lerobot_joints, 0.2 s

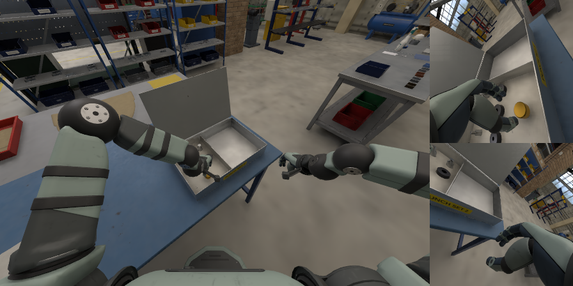R joints 144 63 34 135 54 22 -29, 433 -282 179, 0 -1 -100, 100 -1 0, 31, tips 12 17 105, 20 61 105, 6 61 105, -8 34 55. L joints 117 9 45 115 40 28 -6, 478 36 101, 1 0 -100, -97 24 0, 43, tips 12 -12 104, 20 -67 105, 5 -68 106, -8 -34 56. Torso joints 804. Base. Head 0 49. Camera 132 -2 684, 66 0 -75, 0 -100 0
{"right_j1.pos": 143.8, "right_j2.pos": 63.3, "right_j3.pos": 33.5, "right_j4.pos": 134.9, "right_j5.pos": 53.6, "right_j6.pos": 22.2, "right_j7.pos": -29.3, "right_grip.pos": 39, "right_thumb_x.pos": 12.1, "right_thumb_y.pos": 17.0, "right_thumb_z.pos": 104.7, "right_index_x.pos": 19.9, "right_index_y.pos": 61.1, "right_index_z.pos": 105.0, "right_middle_x.pos": 5.7, "right_middle_y.pos": 61.0, "right_middle_z.pos": 105.5, "right_ring_x.pos": -8.4, "right_ring_y.pos": 34.0, "right_ring_z.pos": 55.3, "left_j1.pos": 117.2, "left_j2.pos": 8.8, "left_j3.pos": 45.0, "left_j4.pos": 114.8, "left_j5.pos": 40.2, "left_j6.pos": 27.6, "left_j7.pos": -5.8, "left_grip.pos": 54, "left_thumb_x.pos": 12.4, "left_thumb_y.pos": -11.5, "left_thumb_z.pos": 104.1, "left_index_x.pos": 20.4, "left_index_y.pos": -67.1, "left_index_z.pos": 105.2, "left_middle_x.pos": 5.0, "left_middle_y.pos": -67.6, "left_middle_z.pos": 105.5, "left_ring_x.pos": -8.1, "left_ring_y.pos": -34.1, "left_ring_z.pos": 55.6, "t1.pos": 803.8, "forward.pos": 0.0, "left.pos": 0.0, "turn_left.pos": 0.0, "pan.pos": 0.1, "tilt.pos": 48.7}

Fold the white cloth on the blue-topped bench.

{"right_j1.pos": 134.9, "right_j2.pos": 48.7, "right_j3.pos": 37.2, "right_j4.pos": 131.6, "right_j5.pos": 48.5, "right_j6.pos": 25.2, "right_j7.pos": -18.8, "right_grip.pos": 39, "right_thumb_x.pos": 12.3, "right_thumb_y.pos": 17.0, "right_thumb_z.pos": 104.7, "right_index_x.pos": 19.9, "right_index_y.pos": 61.1, "right_index_z.pos": 105.0, "right_middle_x.pos": 5.7, "right_middle_y.pos": 61.0, "right_middle_z.pos": 105.5, "right_ring_x.pos": -8.4, "right_ring_y.pos": 34.0, "right_ring_z.pos": 55.3, "left_j1.pos": 121.1, "left_j2.pos": 12.3, "left_j3.pos": 44.8, "left_j4.pos": 116.2, "left_j5.pos": 41.6, "left_j6.pos": 24.6, "left_j7.pos": -4.9, "left_grip.pos": 54, "left_thumb_x.pos": 12.6, "left_thumb_y.pos": -11.3, "left_thumb_z.pos": 104.1, "left_index_x.pos": 20.4, "left_index_y.pos": -67.3, "left_index_z.pos": 105.2, "left_middle_x.pos": 4.9, "left_middle_y.pos": -67.3, "left_middle_z.pos": 105.2, "left_ring_x.pos": -8.2, "left_ring_y.pos": -34.3, "left_ring_z.pos": 55.2, "t1.pos": 804.4, "forward.pos": 0.0, "left.pos": 0.1, "turn_left.pos": 0.0, "pan.pos": 0.0, "tilt.pos": 48.6}
